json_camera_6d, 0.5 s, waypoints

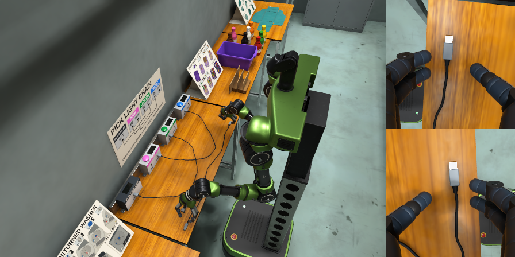R 244 -60 2008, 18 41 90, 93 23 -29, 46, tips 0 -32 145, 12 30 147, -12 31 146. L -37 469 1529, -8 88 47, -93 -24 29, 47, tips 0 32 146, 12 -31 147, -12 -31 147. Base. Camera 1498, -6 -69 -73
{"right": {"position": [0.244, -0.060, 2.008], "rotation": [0.328, -0.884, 0.334, 0.928, 0.234, -0.291], "gripper": 0.046, "thumb": [0.000, -0.032, 0.145], "index": [0.012, 0.030, 0.147], "middle": [-0.012, 0.031, 0.146]}, "left": {"position": [-0.037, 0.469, 1.529], "rotation": [-0.371, 0.414, -0.831, -0.926, -0.239, 0.293], "gripper": 0.047, "thumb": [0.000, 0.032, 0.146], "index": [0.012, -0.031, 0.147], "middle": [-0.012, -0.031, 0.147]}, "base": [0.000, 0.000, 0.000]}

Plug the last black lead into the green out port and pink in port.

{"right": {"position": [0.248, -0.056, 2.013], "rotation": [0.330, -0.883, 0.333, 0.927, 0.235, -0.294], "gripper": 0.046, "thumb": [0.000, -0.032, 0.145], "index": [0.012, 0.031, 0.146], "middle": [-0.012, 0.031, 0.146]}, "left": {"position": [-0.036, 0.478, 1.531], "rotation": [-0.367, 0.410, -0.835, -0.927, -0.236, 0.292], "gripper": 0.047, "thumb": [0.000, 0.032, 0.145], "index": [0.012, -0.032, 0.147], "middle": [-0.012, -0.031, 0.147]}, "base": [0.000, 0.000, 0.000]}
